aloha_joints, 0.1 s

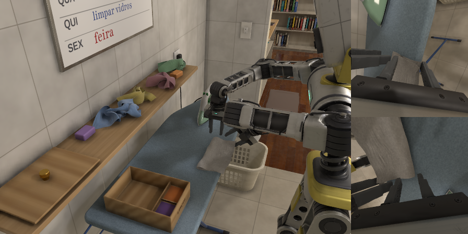R joints 71 42 -84 100 -106 86 -28, 442 -171 930, 1 0 -100, 100 -6 1, 38. L joints 82 -18 -122 94 -147 74 -143, 366 -171 902, 66 -24 -71, -72 5 -69, 54. Torso joints 486. Base. Camera 236 941 1653, 30 -81 -50, -94 -33 -2
[1.434, -0.319, -2.131, 1.635, -2.574, 1.300, -2.495, 0.49, 1.235, 0.725, -1.461, 1.745, -1.843, 1.499, -0.496, 0.34, 0.486, 0.000, 0.000, 0.000]

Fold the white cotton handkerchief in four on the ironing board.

[1.433, -0.322, -2.133, 1.636, -2.575, 1.303, -2.491, 0.44, 1.235, 0.725, -1.461, 1.746, -1.843, 1.500, -0.496, 0.34, 0.486, 0.000, 0.000, 0.000]
